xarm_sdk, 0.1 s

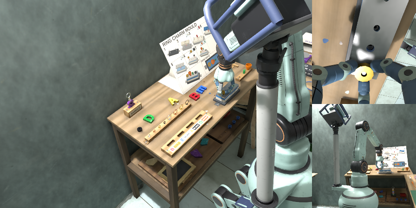R 345 -91 61, 0 0 -100, -99 11 0, 23, tips 0 -19 146, 16 10 146, -17 10 146. Base. Camera -285 719 923, 62 -40 -68, -61 -79 -9
arm.set_servo_cartesian([344.9, -90.9, 60.5, 180.0, 0.0, -96.4])
arm.set_gripper_position(138)
arm.move_thumb(0.0, -19.4, 146.3)
arm.move_index(16.5, 9.7, 146.4)
arm.move_middle(-17.4, 10.0, 146.2)
base.move(0.0, 0.0, 0.0)

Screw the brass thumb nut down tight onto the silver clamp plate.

arm.set_servo_cartesian([344.9, -90.9, 61.0, 180.0, 0.0, -89.7])
arm.set_gripper_position(146)
arm.move_thumb(0.0, -21.4, 146.3)
arm.move_index(18.4, 10.2, 146.4)
arm.move_middle(-18.9, 10.4, 146.2)
base.move(0.0, 0.1, 0.0)
